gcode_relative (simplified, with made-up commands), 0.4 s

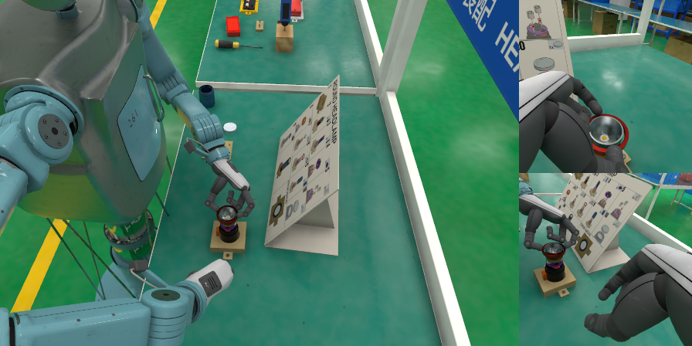R 301 -308 183, -27 40 -88, 83 56 0, 12, tips 16 28 124, 15 66 125, 6 43 74. L 319 -106 111, -19 -71 -68, -97 26 0, 29, tips 16 -17 107, 16 -79 108, 6 -45 62. Base. Camera 414 -670 904, -2 67 -75, 100 4 1

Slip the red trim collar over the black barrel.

T1 G91 G1 X0.0 Y0.0 Z0.0 A0.0 B0.0 C0.0 S11.6
T2 G91 G1 X0.0 Y-0.3 Z-32.7 A0.0 B0.0 C0.0 S14.1
